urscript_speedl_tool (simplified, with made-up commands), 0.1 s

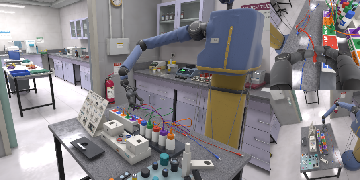R 35 563 1469, 50 69 -52, -73 2 -68, 2, tips 0 -14 158, 15 6 160, -15 14 161. Base. Camera 690, 0 27 96, 100 1 0

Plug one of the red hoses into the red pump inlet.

speedl(in_tool([0.073, 0.075, 0.025, -0.42, 0.71, 0.35]), a=5)
rq_move(255)
set_thumb([0.000, 0.000, 0.000])
set_index([0.000, 0.000, 0.000])
set_middle([0.000, 0.000, 0.000])
set_base([0.000, 0.000, 0.00])
